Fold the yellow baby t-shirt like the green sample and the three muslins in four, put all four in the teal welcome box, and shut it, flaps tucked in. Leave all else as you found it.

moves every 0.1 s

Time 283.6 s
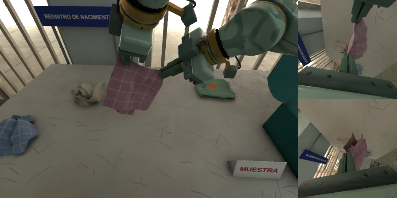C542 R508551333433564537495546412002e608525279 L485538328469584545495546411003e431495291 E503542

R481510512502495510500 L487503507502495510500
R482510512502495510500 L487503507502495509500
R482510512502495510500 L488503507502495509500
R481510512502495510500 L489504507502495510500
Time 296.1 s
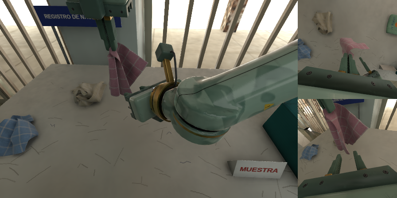C542 R490559322450548573583500556037e582502285 L476533334501598521599502485003e416489283 E503542

hold
hold
hold
hold
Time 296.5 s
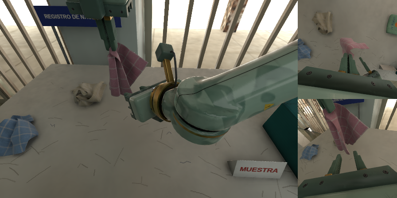C542 R490559322450548573583500556037e582502285 L476533334501598521599502485003e416489283 E503542

hold
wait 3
R499501501499497499500
R497503502498494497497
R497505504497491496500
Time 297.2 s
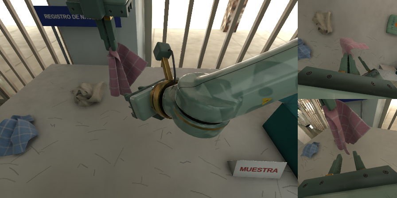C542 R489560323447550569579499561034e583503285 L476533334501598521599502485003e416489283 E503542

R497505506495489496500
R497505507495490497500
R496505506497493498500
R494506506499496499500
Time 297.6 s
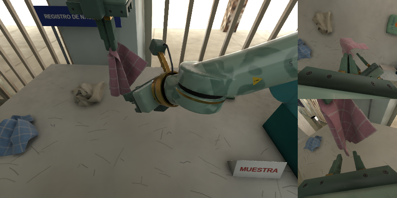C542 R487563326442556558571500571034e586504284 L476533334501598521599502485003e416489283 E503542

R494506506
R493506506
R493506505
R494504504
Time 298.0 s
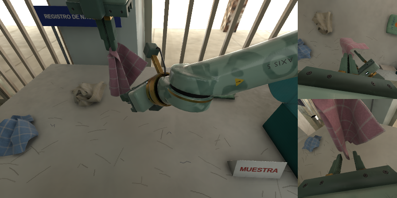C542 R484565329441556558570500571034e583507287 L476533334501598521599502485003e416489283 E503542

R496503503
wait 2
R500499499
hold
R500499499499500500475
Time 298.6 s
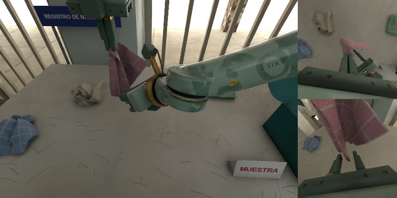C542 R484566329441556558570500571034e582508288 L476533334501598521599502485003e416489283 E503542

R500499500499500499500
R501499501499500499477
hold
hold
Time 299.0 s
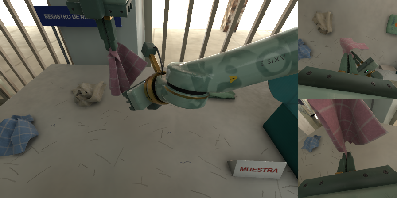C542 R484566330442558557570500571002e581507287 L476533334501598521599502485003e416489283 E503542

hold
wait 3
R505498499499498498500
R510495499498496496500 L499500499
R515491498496493495500e506476484 L499500499
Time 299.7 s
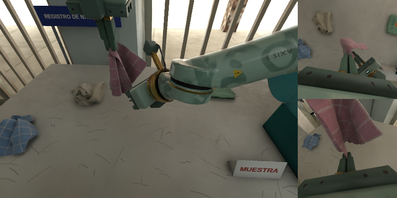C542 R486565330442560555568499573002e583504286 L476533334501598521599502485003e415489283 E503542

R518489498495491493500 L499501499
R518486499495490493500e504470478 L498501499
R516485499496490494500e508485485 L498501500
R515485499496491494500 L499501500
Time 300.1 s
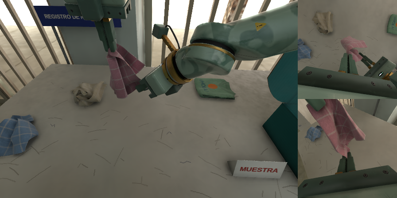C542 R494559329441569542557499582002e586494277 L476534334502598521599502485003e415490283 E503542

R513485499495491493500 L499501500
R511485498497490492500 L498501499500502499500
R510484498500491491500 L498501499500505498500
R510482500501492490500 L498501499500507497500
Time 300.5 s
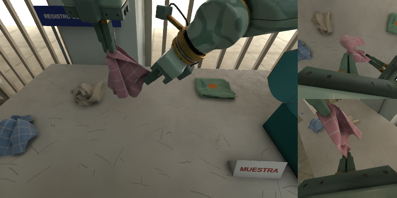C542 R499553329444577532545496589002e591496276 L475534334504598521598500481003e413491283 E503542

R510481500502493489500 L499501499500507497500
R509481501502493489500 L499502499500507497500
R508480502502493489500 L498502499501507496500
R507479502503493489500 L498502500501507496500
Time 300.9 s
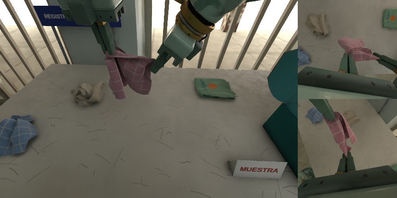C542 R503544330454584528534487593002e588492275 L474535334511597521595495471003e408495284 E503542

R506479502503493489500 L498502500500508497500
R504479502503493490500 L499502499500508497500
R502480502503494490500 L499502499501508496500
R501480502505496489500 L498502499502509495500
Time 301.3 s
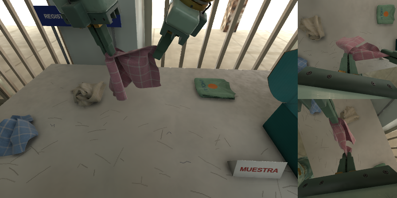C542 R504535331464589527521479595002e582487273 L474536334519596520591490460003e404499285 E503542

R500479501506498489500 L498502499502510494500
R499479501507498489500 L498502500502510493500
R498479502508498490500e483489494 L498502500503510493500
R496479503508499490500e482491495 L498503500503510493500
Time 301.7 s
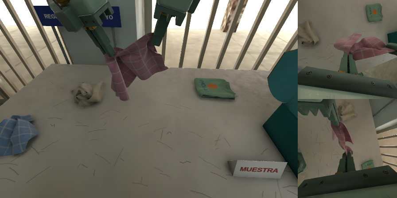C542 R503527331478591535512467594002e574481270 L474537334533592519582482446003e398505285 E503542

R495480502507499490500e481492495 L498503500502510494500
R496483502506499492500e485494496 L498503500502508496500
R498486502505500495500e491496497 L498503500502505498500
R501490501504501497500e496498498 L498503499501503500500
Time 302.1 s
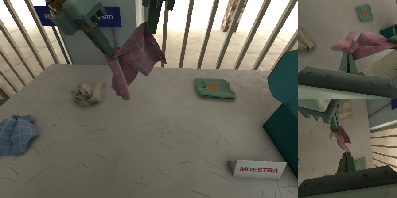C542 R501522332488590541506459591002e566479269 L475537334544588518574477437003e394510285 E503542

R502494500502501499500e500499498
hold
hold
hold
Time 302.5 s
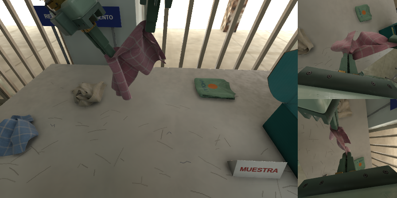C542 R500521332489590542505459591002e566479269 L475537334544588518573476436003e394510285 E503542

hold
hold
hold
hold
